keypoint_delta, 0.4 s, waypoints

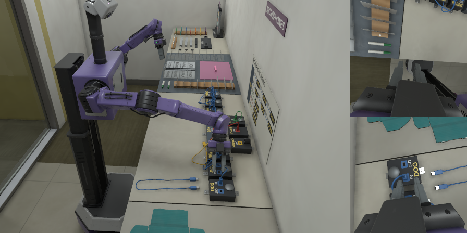R 189 858 906, -4 81 -59, -100 -1 5, 28. L -88 687 1810, 19 96 -23, -12 -21 -97, 28. Base. Camera 951, 0 54 84, 100 0 0

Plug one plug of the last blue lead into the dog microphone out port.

R456473499536520541505495484 L499500501501501499501501499 B500500500
